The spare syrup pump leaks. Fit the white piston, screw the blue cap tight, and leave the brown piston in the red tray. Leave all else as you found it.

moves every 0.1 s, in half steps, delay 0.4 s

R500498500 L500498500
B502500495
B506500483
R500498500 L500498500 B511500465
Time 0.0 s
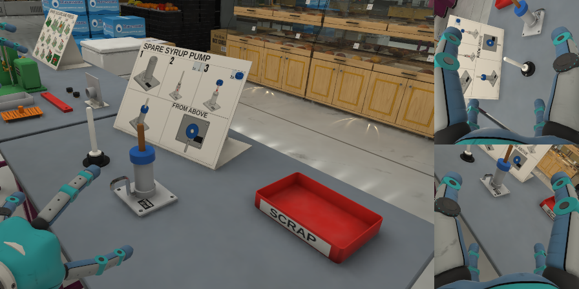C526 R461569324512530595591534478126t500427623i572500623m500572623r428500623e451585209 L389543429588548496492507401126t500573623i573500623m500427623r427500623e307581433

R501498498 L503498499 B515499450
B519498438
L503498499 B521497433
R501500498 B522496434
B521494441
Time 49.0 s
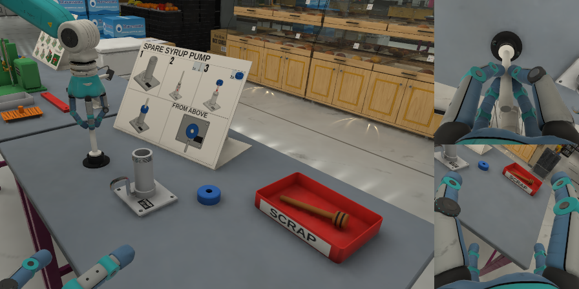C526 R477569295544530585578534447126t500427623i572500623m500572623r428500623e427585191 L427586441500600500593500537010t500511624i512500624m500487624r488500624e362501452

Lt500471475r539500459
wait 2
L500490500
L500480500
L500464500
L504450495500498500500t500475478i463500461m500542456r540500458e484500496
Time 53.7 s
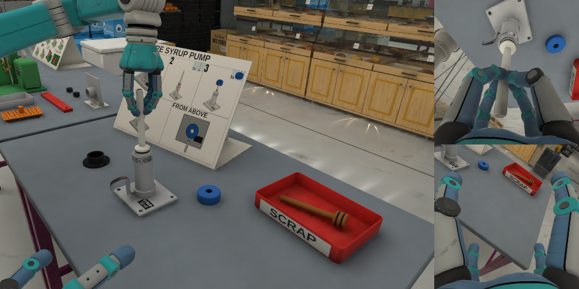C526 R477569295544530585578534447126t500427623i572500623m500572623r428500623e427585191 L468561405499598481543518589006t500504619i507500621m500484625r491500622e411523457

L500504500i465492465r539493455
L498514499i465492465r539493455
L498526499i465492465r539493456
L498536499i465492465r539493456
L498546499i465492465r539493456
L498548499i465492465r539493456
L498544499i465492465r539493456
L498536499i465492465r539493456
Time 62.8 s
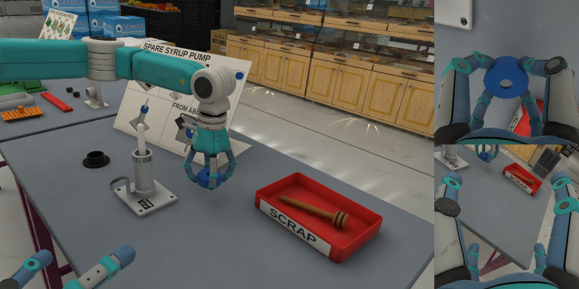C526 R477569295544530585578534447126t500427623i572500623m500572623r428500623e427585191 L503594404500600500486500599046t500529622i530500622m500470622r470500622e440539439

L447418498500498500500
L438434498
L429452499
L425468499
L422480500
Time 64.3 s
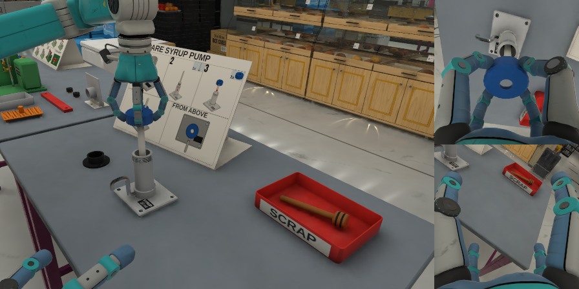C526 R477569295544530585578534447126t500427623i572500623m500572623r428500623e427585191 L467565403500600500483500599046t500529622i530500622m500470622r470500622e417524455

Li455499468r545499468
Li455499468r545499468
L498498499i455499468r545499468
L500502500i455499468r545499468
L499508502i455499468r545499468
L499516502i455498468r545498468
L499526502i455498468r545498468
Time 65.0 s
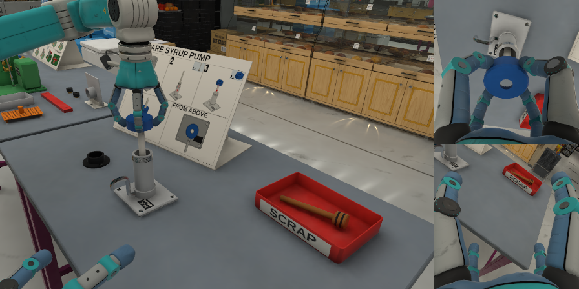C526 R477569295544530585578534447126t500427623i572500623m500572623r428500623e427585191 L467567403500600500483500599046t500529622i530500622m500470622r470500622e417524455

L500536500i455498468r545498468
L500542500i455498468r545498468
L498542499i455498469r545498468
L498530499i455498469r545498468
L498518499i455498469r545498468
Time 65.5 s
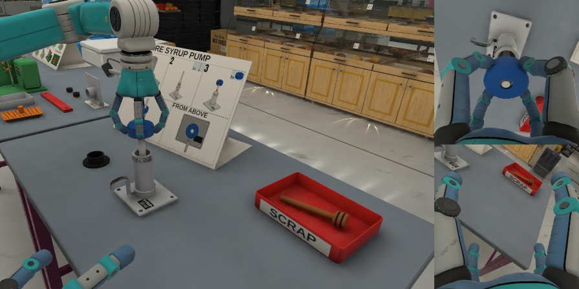C526 R477569295544530585578534447126t500427623i572500623m500572623r428500623e427585191 L467573403500600500483500599046t500529622i530500622m500470622r470500622e417527455

L498508499i455498469r545498468
Li455498469r545498468
Li455498469r545498468
Li455498469r545498468
Li455498469r545498468
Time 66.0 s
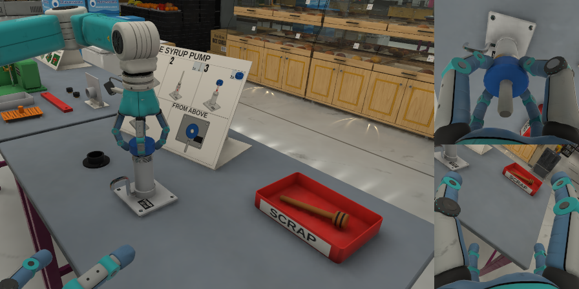C526 R477569295544530585578534447126t500427623i572500623m500572623r428500623e427585191 L467581403500600500483500599046t500529622i530500622m500470622r470500622e417530456

L499500502t500467481i455498469r545498468
L497502503i455498469r545498468
L497504503i455498469r545498468
L498506499i455498469r545498468
L500508500i455498469r545498468
L500508500i455498469r545498468
L498508499i455498469r545498468
L498506499i455498469r545498468
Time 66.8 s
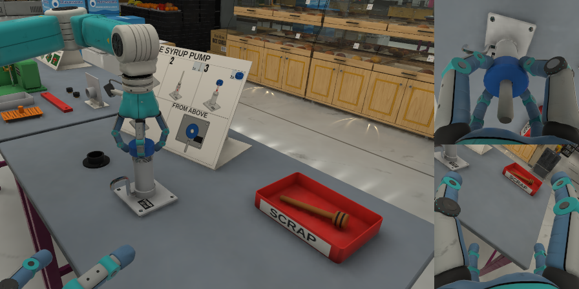C526 R477569295544530585578534447126t500427623i572500623m500572623r428500623e427585191 L467582404500600500483500599046t500529622i530500622m500470622r470500622e416531456

Li456498469r544498468
Li456498469r544498468
Li456498469r544498468
Li455498469r544498468
L497500501500504500500i455497469r544497468
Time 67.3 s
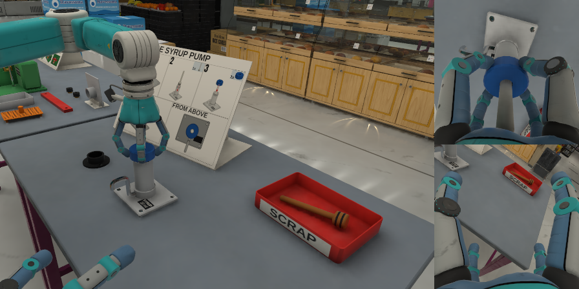C526 R477569295544530585578534447126t500427623i572500623m500572623r428500623e427585191 L467585404500600500483500599046t500529622i530500622m500470622r470500622e416532456

L497500501500528500500i455497469m500545468r544497468
L499500502500558500500i455497469r544497468
L499500502500588500500i455497469r544497468
L499500502500608500500i455497469r544497468e498494499
L499500502498616499500i455497469r544497468
L499500502498616499500i455497469r544497468
L499500502500618500500i455497469r544497468
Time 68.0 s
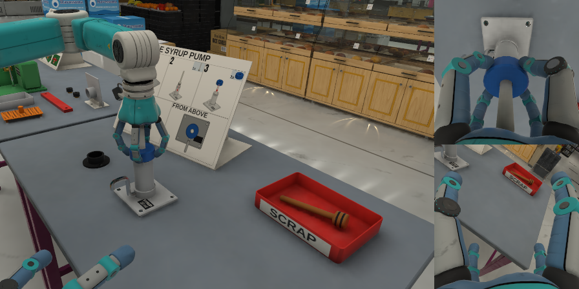C526 R477569295544530585578534447126t500427623i572500623m500572623r428500623e427585191 L467585404500600500523500597046t500529622i530500622m500470622r470500622e417532456

L499500502500618500500i456497469r545497468
L499500502498618499500i456497469r545497468
L499500502498618499500i456497469r545497468
L499500502500618500500i456497469m500545467r544497468
L499500502500616500500i456497469r545497468
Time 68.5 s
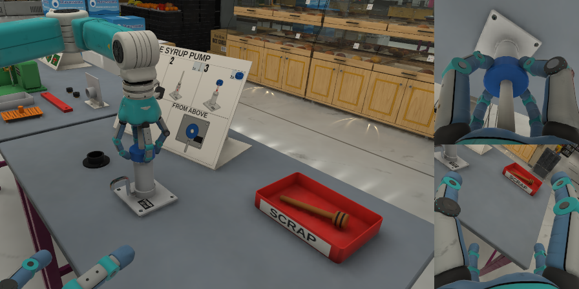C526 R477569295544530585578534447126t500427623i572500623m500572623r428500623e427585191 L467585403500600500597500525046t500529622i530500622m500470622r470500622e417532456

L499500502499616502500i456497469r545497468
L499500502499618502500i456497469r545497468
L499500502498618499500i456497469r545497468e501498498
L499500502498616499500i456497469r545497468
L499500502500618500500i456497469r545497468
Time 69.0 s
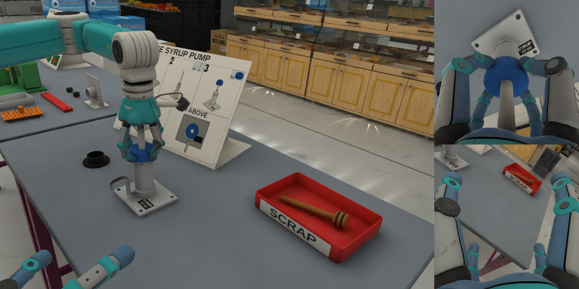C526 R477569295544530585578534447126t500427623i572500623m500572623r428500623e427585191 L467585403500600500567500425046t500529622i530500622m500470622r470500622e417533456

L499500502500618500500i456497468r544497467
L499500502499616502500i456497468r544497467
L499500502499616502500t500468481i456497469r544497468
L499500502500618500500i455497469r544497468
L499500502500616500500i455497469r544497468e500498500
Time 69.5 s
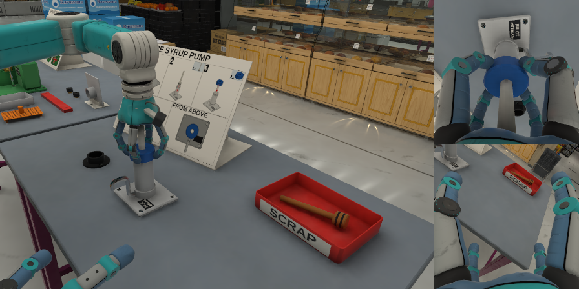C526 R477569295544530585578534447126t500427623i572500623m500572623r428500623e427585191 L467585403501600500463500407046t500529622i530500622m500470622r470500622e417534456

L497500501500616500500i455497469r544497468
L497500501500614500500t500474488i463498480m500538479r537498479
L497500501500596500500t500491497i486499496m500515496r514499496
L497500501500574500500t500501500i500500501m500500501r499500500
L497502501500542500500t500502500i501500500m500499500r498500500
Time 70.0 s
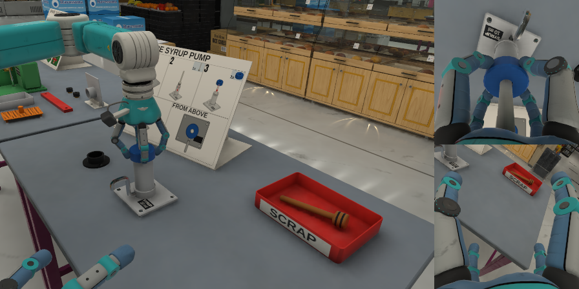C526 R477569295544530585578534447126t500427623i572500623m500572623r428500623e426584191 L467585403500600500401500490046t500529622i530500622m500470622r471500622e416534456

L497502501501508503500t500503500i502500500m500498500r498500500
L498500499501472503500t500504500i503500499m500497499r497500500
L500498500500442500500t500505500i505500500m500495500r495500500
L500498500501414498500m500495500
L498496499500392500500m500498500
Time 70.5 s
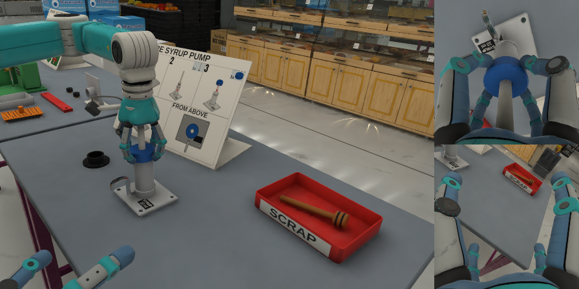C526 R477569295544530585578534447126t500427623i572500623m500572623r428500623e426584191 L467585404500600500410500543052t500532623i533500623m500467623r468500623e416534456

L498496499500384500500e500492500
L499498502502382501500
L500498500502382501500
L498496499500382500500
L498496499501382498500
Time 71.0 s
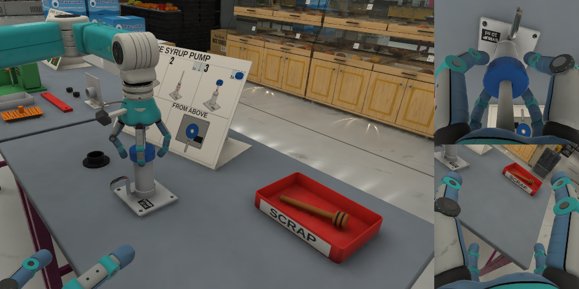C526 R477569295544530585578534447126t500427623i572500623m500572623r428500623e427585191 L467585404500600500407500462061t500537623i537500623m500462623r463500623e416534456

L498498499502382501500
L500498500502382501500
L500498500500382500500
L498498499501384498500e497490503
L497498501502384501500
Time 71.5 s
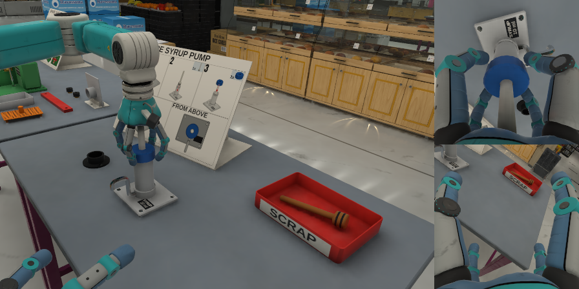C526 R477569295544530585578534447126t500427623i572500623m500572623r428500623e427585191 L467585404500600500493500400061t500537623i537500623m500462623r463500623e417534456

L500496500502382501500
L500498500500380500500
L498498499501382498500
L497496501502382501500
L500496500502382501500
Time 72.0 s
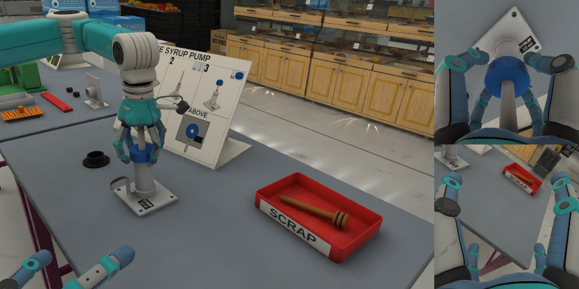C526 R477569295544530585578534447126t500427623i572500623m500572623r428500623e427585191 L467585404500600500586500449061t500537623i537500623m500462623r463500623e417533456

L500498500500386500500t500497500i496500500m500503500r504500500
L498498499500402500500t500496500i495500500m500504500
L498498499500424500500r504500500
L498498499502458501500t500496500i495500500m500504500r504500500
L498498499500492500500t500496500i495500500m500504500r504500500
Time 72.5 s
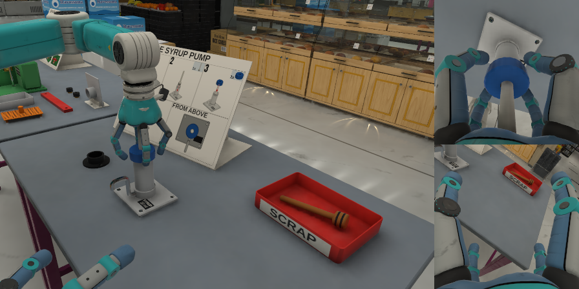C526 R477569295544530585578534447126t500427623i572500623m500572623r428500623e427585191 L467585404500600500584500554060t500536623i537500623m500463623r463500623e416533456

L500498500500528500500i495500500m500504500r499500500
L500498500500560500500t500495499i490500497m500509498r509500498e502494501
L500498500500588500500t500481492i471500486m500528488r529500487
L498498499498606499500t500469484i457500472m500543474r544500473
L498496499498616499500t500467480i455500467m500545468r546500468
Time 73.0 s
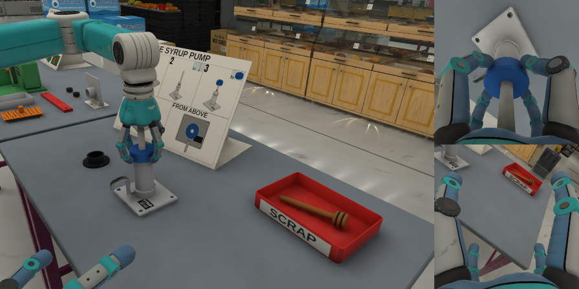C526 R477569295544530585578534447126t500427623i572500623m500572623r428500623e427585191 L467585404500600500567500574051t500532623i532500623m500467623r467500623e417533456

L498496499498618499500m500544469r545500469
L497496501500618500500t500468481i456500468
L497496501500618500500
L497496501498618499500m500544470
L497496501498616499500
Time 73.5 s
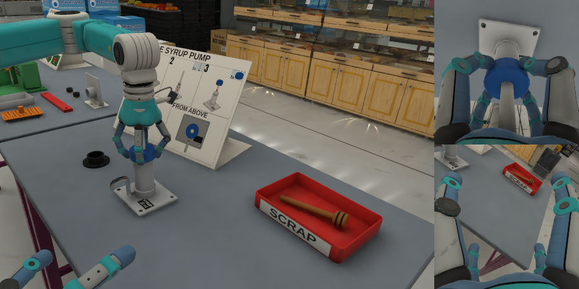C526 R477569295544530585578534447126t500427623i572500623m500572623r428500623e427585191 L467586404500600500599500486046t500529622i529500622m500469622r470500622e417533456

L497496501498618499500e497494503
L497496501500618500500
L497496503500618500500
L497496503498618499500
L498496504498618499500
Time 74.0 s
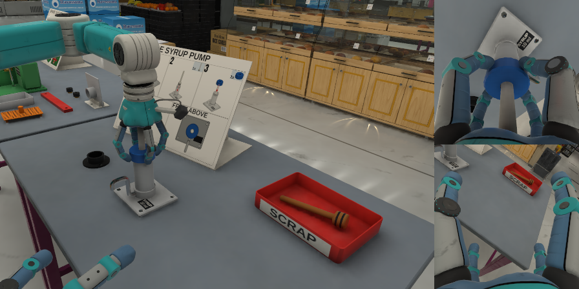C526 R477569295544530585578534447126t500427623i572500623m500572623r428500623e427585191 L467586403500600500531500405046t500529622i529500622m500470622r470500622e417533456

L498496504500618500500
L498496504500618500500
L498496504499618502500
L498496504499618502500e500496500
L499496502498614499500t500475488i463500479m500536480r537500480
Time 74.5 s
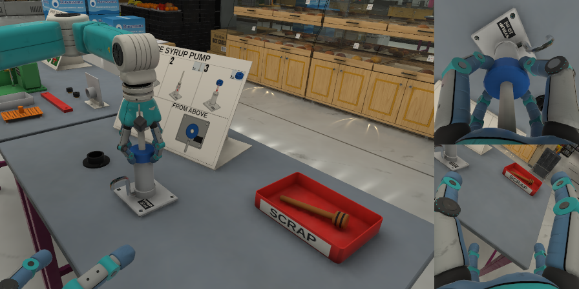C526 R477569295544530585578534447126t500427623i572500623m500572623r428500623e427585191 L467586403500600500429500430046t500529622i529500622m500470622r470500622e417534456

L499496502498598499500t500491497i486500496m500514496r514500496
L501496503500576500500t500501500i501500500m500499500r499500500
L501496503502544501500t500502500i502500500m500498500r498500500
Lt500502500i502500500m500497500r497500500
Lt500503500i502500500m500497500r497500500
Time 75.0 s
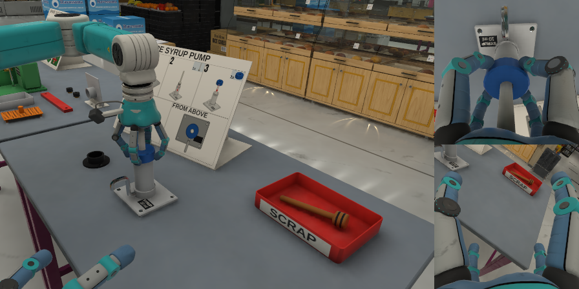C526 R477569295544530585578534447126t500427623i572500623m500572623r428500623e427585191 L467586403501600500404501526047t500530622i530500623m500469622r469500622e416534456

hold
L498498499500496500500i501500499
L498498499500470500500
L498498499500440500500
L498498499500412500500t500501500i502500500m500499500r498500500
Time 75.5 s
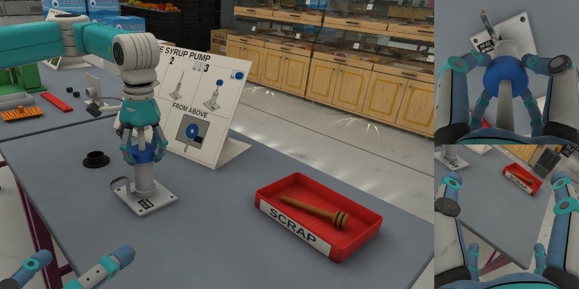C526 R477569295544530585578534447126t500427623i572500623m500572623r428500623e427585191 L467586404500600500410500544056t500534622i535500623m500465622r465500623e417534456

L498498499500394500500t500502501i502500501
L498496499500384500500i502500501m500498501
L498496499500382500500t500502501e500490500
L497498501500382500500t500501500
L500498500502384501500r499500501
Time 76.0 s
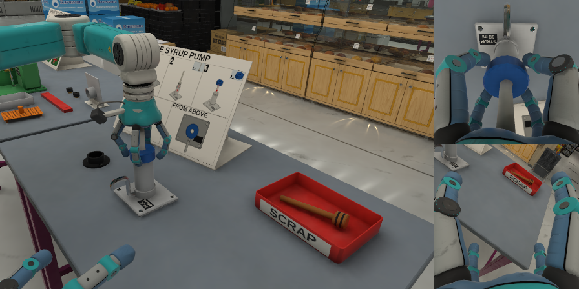C526 R477569295544530585578534447126t500427623i572500623m500572623r428500623e427585191 L467586404500600500401500483058t500536622i536500622m500464622r464500623e417535456

L500498500502382501500
L500496500501382498500
L497496501501382498500
L497498501500382500500
L498498499500382500500
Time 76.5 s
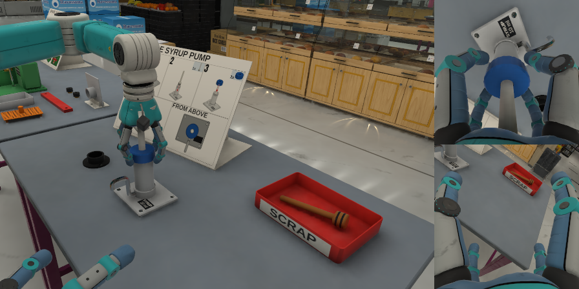C526 R477569295544530585578534447126t500427623i572500623m500572623r428500623e427585191 L467586404499600500471500404062t500538623i537500623m500462623r462500623e417533456

L498498499502382501500
L498498499502384501500
L500498500500384500500
L500496500500382500500e500492500
L498496499502382501500
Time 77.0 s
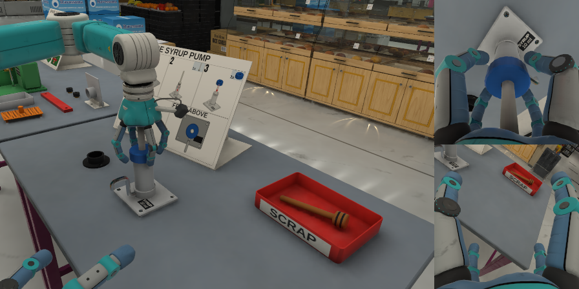C526 R477569295544530585578534447126t500427623i572500623m500572623r428500623e427585191 L467586404500600500573500431062t500538623i537500623m500462623r462500624e416533456

L498498499502382501500
L498498499502386501500t500496500i496500500m500505500r505500500
L499498502500402500500t500495500i495500500
L500496500500424500500t500495500i495500500m500506500r506500500
L498498499500458500500t500495500i495500500m500506500r506500500
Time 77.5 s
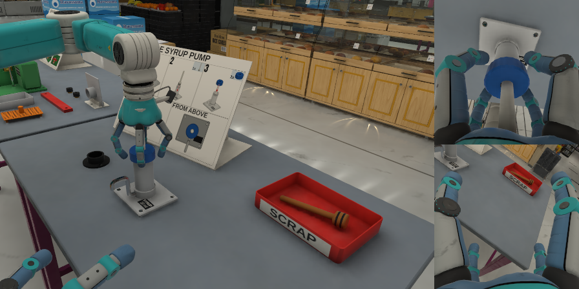C526 R477569295544530585578534447126t500427623i572500623m500572623r428500623e427585191 L467586404500600500594500535062t500538623i537500623m500462623r462500624e417533456

L498498499500492500500t500495500i495500500m500503500r506500500
L497498501500528500500t500499500i499500500r502500499
L497498501500558500500t500486495i480500493m500521492r521500492
L498498499500588500500t500473487i463500480m500539479r539500478
L500498500500608500500t500465479i455500467m500547465r548500465e502494501
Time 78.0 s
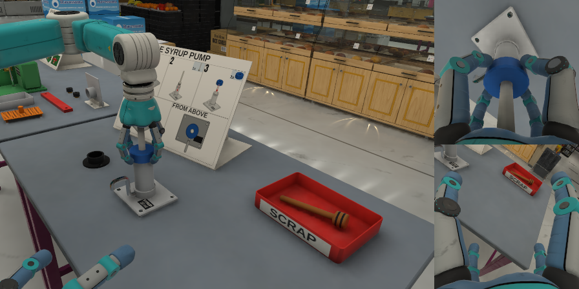C526 R477569295544530585578534447126t500427623i572500623m500572623r428500623e427585191 L467586404500600500562500579050t500531623i532500623m500468624r468500624e416533456

L500496500498616499500m500546466
L497496501498616499500t500467480i456500468
L497496501498616499500m500546467r546500466
L497496501501618498500i456500469
L497496501501618498500
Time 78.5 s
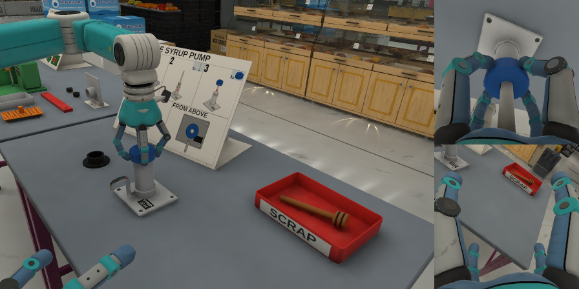C526 R477569295544530585578534447126t500427623i572500623m500572623r428500623e427585191 L467586404500600500600500507046t500529622i529500622m500470623r470500623e417532456

L497496501500618500500
L497496501497618501500
L497496501498618499500
L497496501498618499500
L498496504500616500500
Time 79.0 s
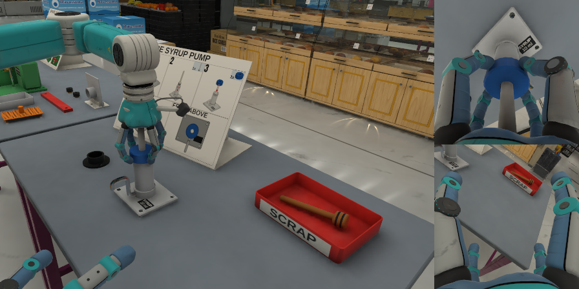C526 R477569295544530585578534447126t500427623i572500623m500572623r428500623e427585191 L467586403500600500551500414046t500529622i529500622m500470623r470500623e417534456

L498496504500616500500e500492500
L498496504498618499500
L498496504498618499500
L498496504500618500500
L499496502500618500500
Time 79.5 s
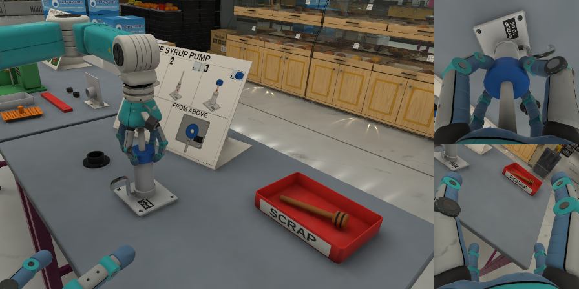C526 R477569295544530585578534447126t500427623i572500623m500572623r428500623e427585191 L467586403500600500446500416046t500529622i529500622m500470623r470500623e417534456

L499496502499614502500t500474487i464500479m500538478r538500478
L499496502499598502500t500490497i486500496m500515496r515500496
L499496502500576500500t500501500i501500500m500499500r499500500
L499496502500544500500t500502500i502500500m500498500r498500500
L499498502500508500500t500503500i502500500m500498500r497500500
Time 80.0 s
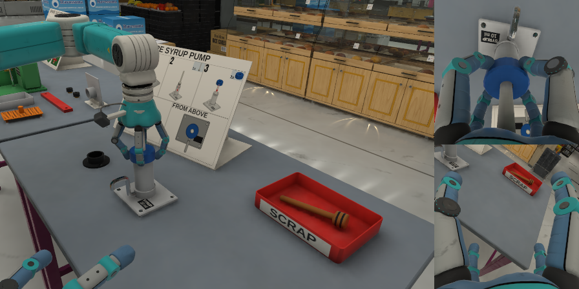C526 R477569295544530585578534447126t500427623i572500623m500572623r428500623e427585191 L467586403500600500401500510046t500529622i529500622m500470623r470500623e417534456

L500498500500474500500t500503500i502500500m500497500r497500500
L500498500500444500500t500505500i505500500m500495500r495500500
L500496500500416500500i505500500m500496500
L498498499500398500500e500490500
L498498499500392500500i501500500
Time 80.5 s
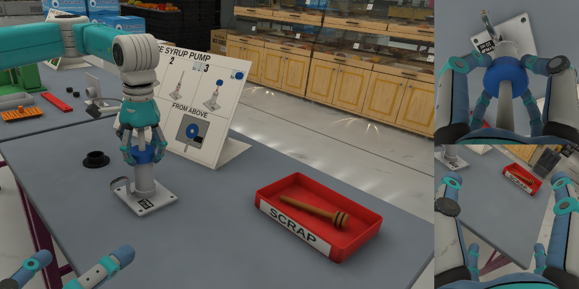C526 R477569295544530585578534447126t500427623i572500623m500572623r428500623e427585191 L467586404500600500407500537053t500533623i534500623m500466623r467500623e417535456

L498496499500390500500
L497496501502388501500
L497498501502386501500
L500498500500388500500
L500498500500390500500
